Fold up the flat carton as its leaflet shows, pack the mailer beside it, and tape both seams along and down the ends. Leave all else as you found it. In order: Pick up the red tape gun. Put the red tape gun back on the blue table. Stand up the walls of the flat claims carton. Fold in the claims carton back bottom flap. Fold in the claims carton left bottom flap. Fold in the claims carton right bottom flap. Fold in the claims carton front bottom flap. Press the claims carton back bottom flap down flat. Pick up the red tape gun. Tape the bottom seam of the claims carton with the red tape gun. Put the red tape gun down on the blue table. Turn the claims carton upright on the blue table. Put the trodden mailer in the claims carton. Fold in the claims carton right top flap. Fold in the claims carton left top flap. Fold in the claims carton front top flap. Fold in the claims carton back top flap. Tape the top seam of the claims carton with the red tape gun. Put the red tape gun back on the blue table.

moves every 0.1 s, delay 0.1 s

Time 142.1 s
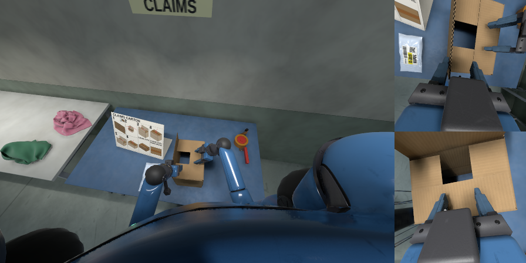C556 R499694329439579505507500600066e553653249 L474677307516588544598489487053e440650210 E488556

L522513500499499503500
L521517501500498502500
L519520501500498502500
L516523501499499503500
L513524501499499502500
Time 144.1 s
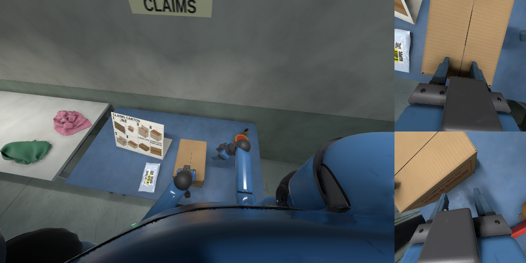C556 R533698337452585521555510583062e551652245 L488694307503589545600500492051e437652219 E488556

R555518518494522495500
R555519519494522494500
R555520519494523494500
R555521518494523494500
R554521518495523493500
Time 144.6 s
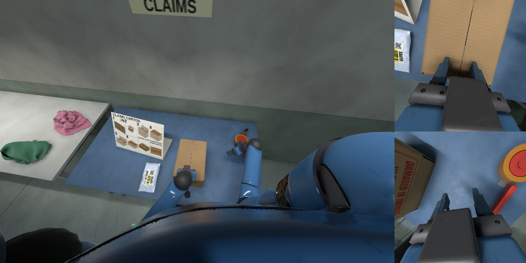C556 R563708347471591528585512551058e552653254 L488694307503589545600500492051e437652219 E488556

R554521519495524493500
R555522518495525493500
R554521518496524493500
R545518515497520494500
R534514511498514495500
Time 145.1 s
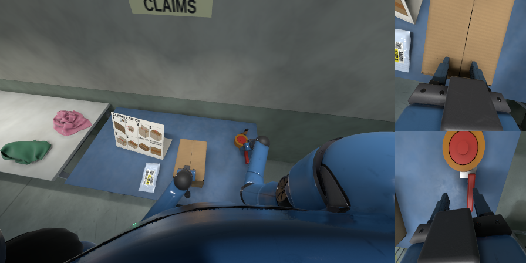C556 R592720356494596528600504508058e559651268 L488694307503589545600500492051e437652219 E488556

R519508506499507497500
R506502503
hold
hold
hold
hold
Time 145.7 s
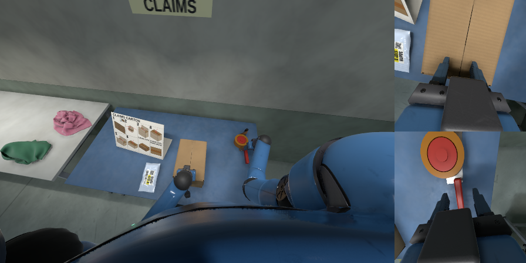C556 R599722358500596527600501499058e563650273 L488694307503589545600500493051e437652219 E488556

R500501502
R500502503
hold
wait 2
R499517505499502500500
R498533508
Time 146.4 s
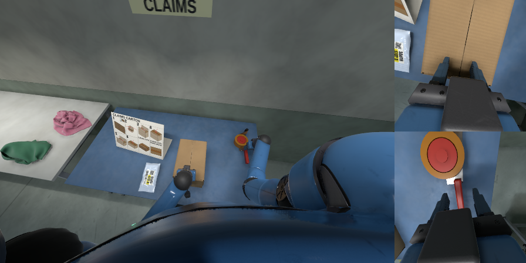C556 R599723359500596527600501499058e563649274 L488694307503589545600500493051e437652219 E488556

R498536509499502499500
R498533508
R499527507500501500500
R500521506500501500500
R500511504
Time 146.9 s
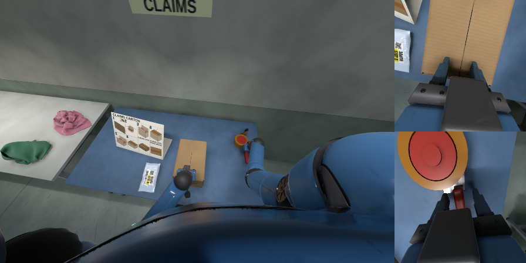C556 R598740362501597525600500496058e567646284 L488694307503589545600500493051e437651219 E488556

hold
R500501501
R500501501500500500460
R500501501500500500460
R500501501500500500460
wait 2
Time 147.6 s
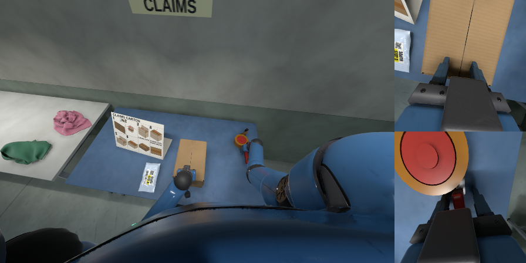C556 R598743363501597526600500495058e568644287 L488694307503589545600500493051e437652219 E488556

hold
R500500501500500500460
R500500501500500500465
hold
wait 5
R500496501
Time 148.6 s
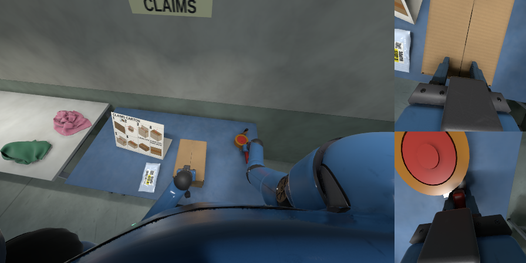C556 R598743363501597526600500495026e568644287 L488694307503589545600500493051e437652219 E488556

R499491501
R500483502
R498478501500501501500
R490472503498504503500
R480469505494507507500
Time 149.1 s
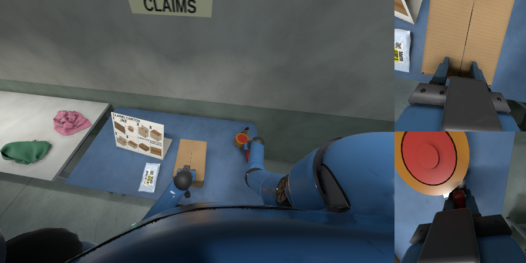C556 R598736363501597525600500495026e566646283 L488694307503589545600500493051e437651219 E488556

R470465507490511512500
R461463509487515515500
R456463509486517517500
R454463509485518518500
R453464510485518518500
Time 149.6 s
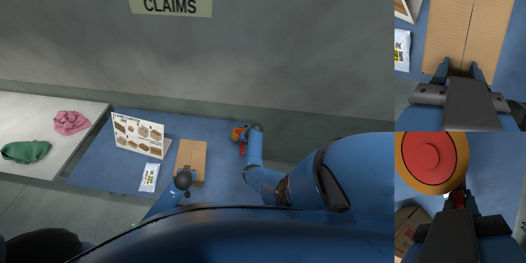C556 R580717366483598506594518470026e564644288 L488694307503589545600500493051e437652219 E488556

R452464511485517518500
R452465511485517518500
R452465511485518517500
R452465511485518517500
R452465512486518518500
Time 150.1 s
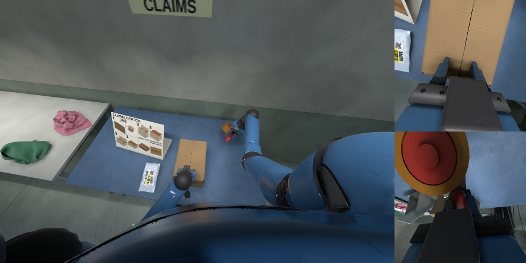C556 R554698370451586488569530434026e563638300 L488694307503589545600500493051e437651219 E488556

R451466513486518518500
R451466512485518517500
R451466513485518517500
R451467513485518518500
R451468513485518518500
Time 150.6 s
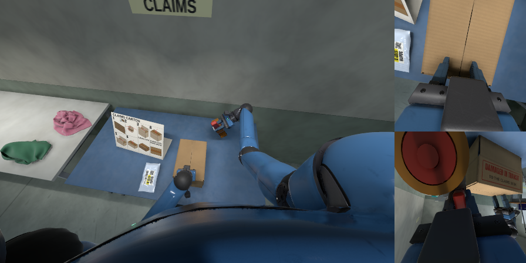C556 R527679376422562488532522408026e560636305 L488694307503589545600500493051e437651219 E488556

R452469513485518517500
R452470513485518517500
R452473511486517517500
R459482507490513513500
R468491504494508507500
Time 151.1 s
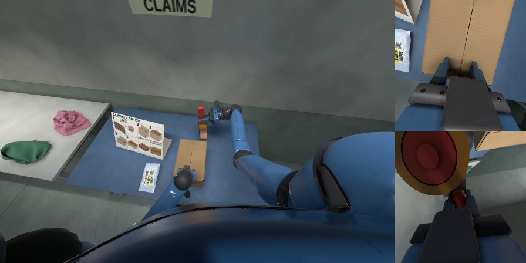C556 R500663382405532503496499400026e553639301 L488694307503589545600500493051e437651219 E488556

R482496503497504503500
hold
R500500502
hold
R500501502499500500500
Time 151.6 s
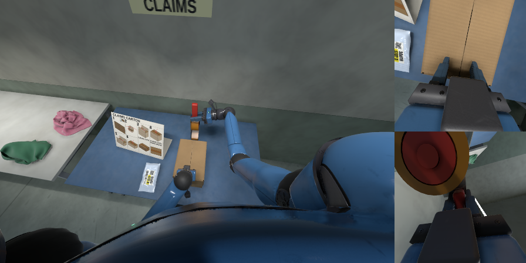C556 R492660382404526508489493401026e550641298 L488694307503589545600500493051e437651219 E488556

R501506503494500501500
R501512504490500502500
R501513502488500502500
R500511498488500501500
R500506498492500500500
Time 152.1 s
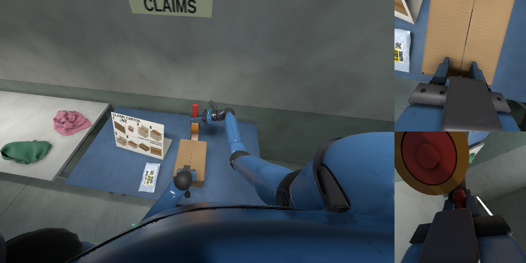C556 R492665383403525505490479403026e551639301 L488694307503589545600500493051e437651219 E488556

hold
hold
R499495497
R499489496
R499486497
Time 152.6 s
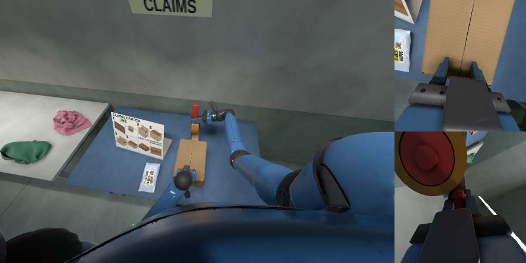C556 R492666383403525504489475404027e551638301 L488694307503589545600500493051e437651218 E488556

R499485497
R499484496497499501500
R499485495499499501500
R498486492501500500500
R498486490503500500500
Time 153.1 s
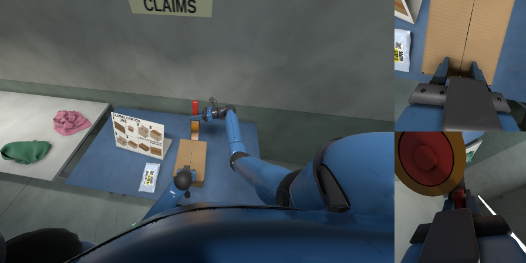C556 R492657382403525504490477403027e551640299 L488694307503589545600500493051e437651218 E488556

R498485487504499500500
R498486486506499500500
R498487485507499500500
R498488486508499499500
R498493487507500499500
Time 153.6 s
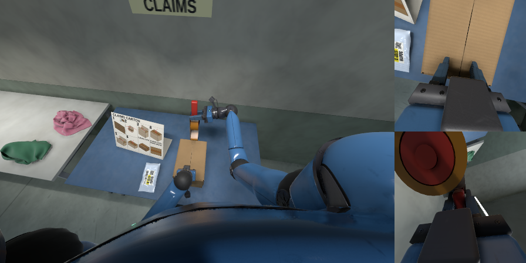C556 R491649375404525508489490401027e550644291 L488694307503589545600500493051e437652219 E488556

R498498488508500500500
R498501487508500500500
R499501487507500499500
R499502487507500499500
R498504487507499499500
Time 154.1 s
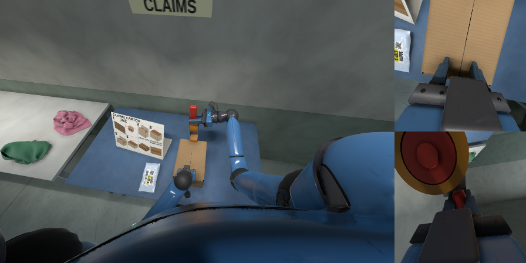C556 R490647367404525512489505401026e550648282 L488694307503589545600500493051e437652219 E488556

R498505487507499499500
R498506487506500499500
R498507487506500499500
R498507485505500499500
R498508485504500499500
